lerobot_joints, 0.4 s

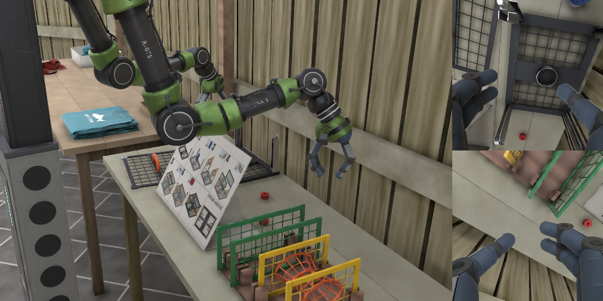R joints 14 10 96 -26 -75 -139, 553 -390 1045, 0 0 -100, -57 82 0, 29, tips 0 -24 145, 12 23 146, -12 23 146. L joints 13 16 80 10 -58 164, 615 332 991, -3 0 -100, 100 -1 -3, 71, tips 0 45 146, 12 -43 147, -12 -43 147. Torso joints 832. Base. Camera -278 -1240 1582, 48 79 -38, 85 -52 0
{"right_j1.pos": 14.4, "right_j2.pos": 10.3, "right_j3.pos": 95.6, "right_j4.pos": -25.9, "right_j5.pos": -75.1, "right_j6.pos": -139.4, "right_grip.pos": 23, "right_thumb_x.pos": 0.0, "right_thumb_y.pos": -23.6, "right_thumb_z.pos": 145.2, "right_index_x.pos": 11.5, "right_index_y.pos": 22.6, "right_index_z.pos": 146.4, "right_middle_x.pos": -11.5, "right_middle_y.pos": 22.6, "right_middle_z.pos": 146.4, "left_j1.pos": 13.4, "left_j2.pos": 15.7, "left_j3.pos": 79.7, "left_j4.pos": 10.1, "left_j5.pos": -58.4, "left_j6.pos": 163.8, "left_grip.pos": 56, "left_thumb_x.pos": 0.0, "left_thumb_y.pos": 44.8, "left_thumb_z.pos": 145.6, "left_index_x.pos": 11.5, "left_index_y.pos": -43.4, "left_index_z.pos": 146.7, "left_middle_x.pos": -11.5, "left_middle_y.pos": -43.4, "left_middle_z.pos": 146.7, "t1.pos": 831.7, "forward.pos": 0.0, "left.pos": 0.0, "turn_left.pos": 0.0}

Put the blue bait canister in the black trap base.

{"right_j1.pos": 13.9, "right_j2.pos": 10.8, "right_j3.pos": 94.8, "right_j4.pos": -26.3, "right_j5.pos": -75.1, "right_j6.pos": -138.9, "right_grip.pos": 23, "right_thumb_x.pos": 0.0, "right_thumb_y.pos": -23.9, "right_thumb_z.pos": 145.3, "right_index_x.pos": 11.5, "right_index_y.pos": 22.9, "right_index_z.pos": 146.5, "right_middle_x.pos": -11.5, "right_middle_y.pos": 22.9, "right_middle_z.pos": 146.5, "left_j1.pos": 13.5, "left_j2.pos": 16.4, "left_j3.pos": 78.3, "left_j4.pos": 10.3, "left_j5.pos": -58.0, "left_j6.pos": 163.6, "left_grip.pos": 57, "left_thumb_x.pos": 0.0, "left_thumb_y.pos": 45.0, "left_thumb_z.pos": 145.6, "left_index_x.pos": 11.5, "left_index_y.pos": -43.7, "left_index_z.pos": 146.7, "left_middle_x.pos": -11.5, "left_middle_y.pos": -43.7, "left_middle_z.pos": 146.7, "t1.pos": 831.7, "forward.pos": 12.3, "left.pos": 10.7, "turn_left.pos": 0.0}
